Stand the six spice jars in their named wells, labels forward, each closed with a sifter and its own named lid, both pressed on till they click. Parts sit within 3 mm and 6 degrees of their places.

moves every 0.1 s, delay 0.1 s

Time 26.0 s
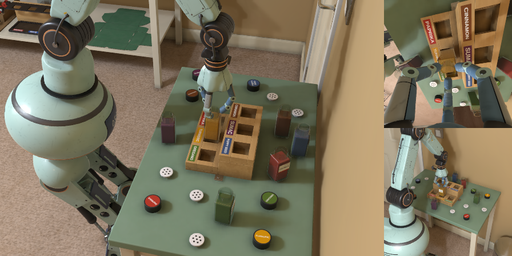C542 R514705491500600500560500420030t500476646i521512646m481511646e459578509

R500513500
R500510500
R500505500
R500502500m518490491
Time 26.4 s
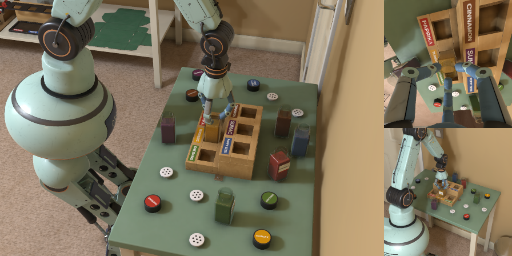C542 R514710491499600500560500420030t500476646i521512646m481511646e462580508

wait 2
Rt500508497i490493496m509495496
Rt500499500i499500500m501500500
Rt500498500i502501500m498501500
R500501500t500496500i504502500m497502500
Rt500490500i509505500m490506500
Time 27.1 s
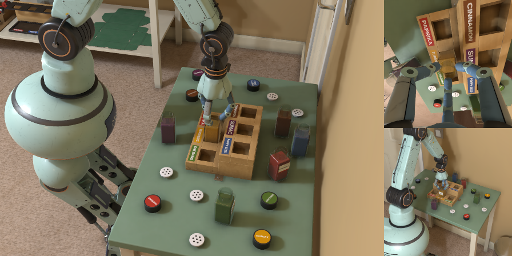C542 R514711490500600500560500420035t500473646i523513647m479512646e462580508

Rt500488500i511506500m487507500
Rt500492500i508504500m488507500
Ri504502500m495503500
hold
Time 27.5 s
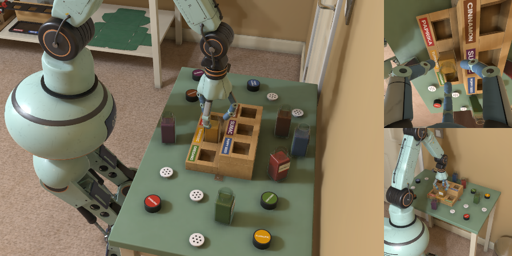C542 R514711491500600500560500420059t500463646i532518647m467519646e462580508

Rm501499500
R500493498500501500500
R500481496500502500500
R501477485500506500500
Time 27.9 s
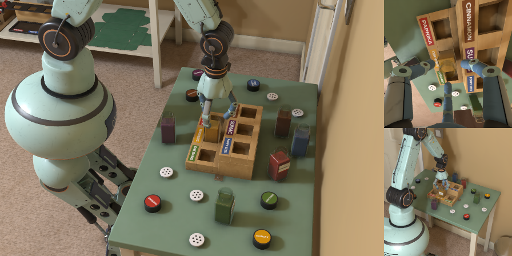C542 R514707490500600500559500419059t500463646i532518647m467519646e459578508

R503483467500512500500
R504490452500517500500
R505496445500520500500
R505499442500522500500
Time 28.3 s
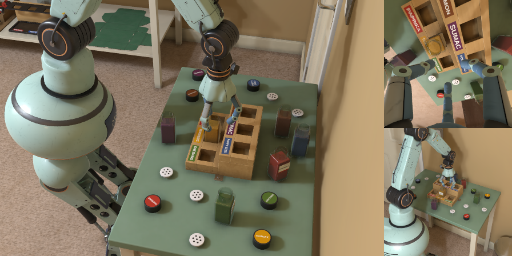C542 R516702471500600500538500407058t500463646i532518647m467519646e459579501

R505500441499523500500
R505499441499523500500
R505499442499522500500
R504500442499522500500
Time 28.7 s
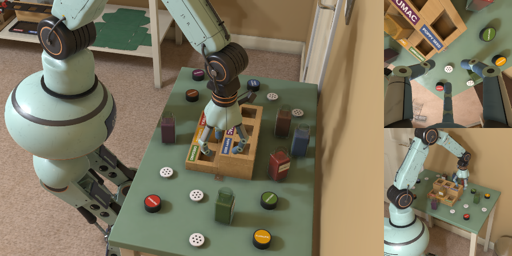C542 R518701445500600501504501400058t500463646i532518647m467519646e463586489

R504500442499522500500
R504503452499518500500
R503507466499514500500
R502507482499508500500
